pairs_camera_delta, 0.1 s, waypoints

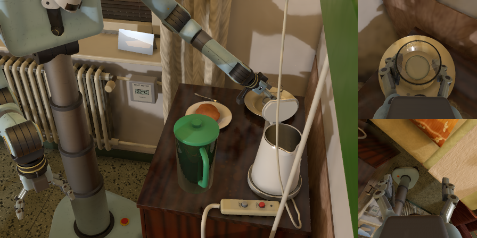R -338 220 1048, 1 77 64, -83 35 -42, 104. L 392 -98 1711, 70 34 63, 36 59 -72, 76. Camera 1075, -1 -77 -64

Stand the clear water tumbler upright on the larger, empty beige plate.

R: position x=-1 y=+0 z=+0 | L: position x=+0 y=+7 z=+7 rotation rx=+0.1 ry=-0.3 rz=-0.2 grip=-14
